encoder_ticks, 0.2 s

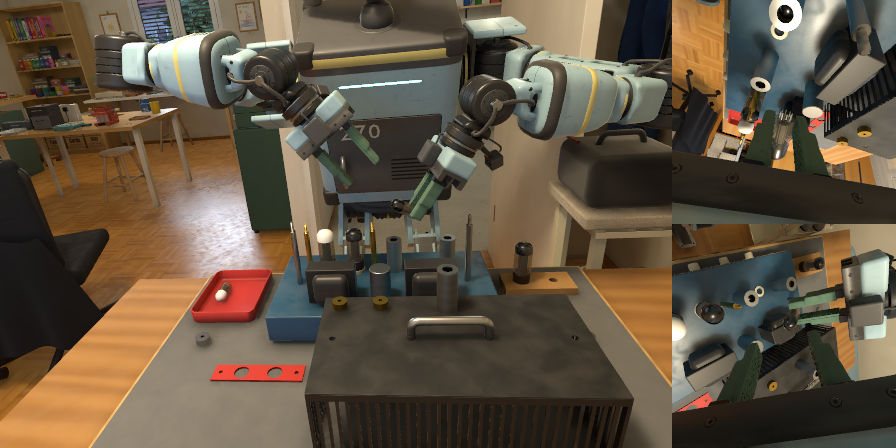R joints 136 43 -102 125 112 -46 76, 397 -37 473, 1 61 -79, 1 79 61, 50. L joints 106 45 -81 127 87 -63 1, 399 58 393, 5 -53 -84, 99 16 -5, 20. Torso joints 413. Base. Camera 1102 20 691, -90 -14 -41, -11 99 -9
3600,2541,882,3471,3318,1525,2918,50,3250,2563,1127,3498,3042,1328,2057,20,413,0,0,2048

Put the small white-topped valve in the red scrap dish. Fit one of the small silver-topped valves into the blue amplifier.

3580,2536,888,3470,3312,1574,2917,50,3213,2592,1157,3494,3082,1395,1947,0,413,0,0,2048
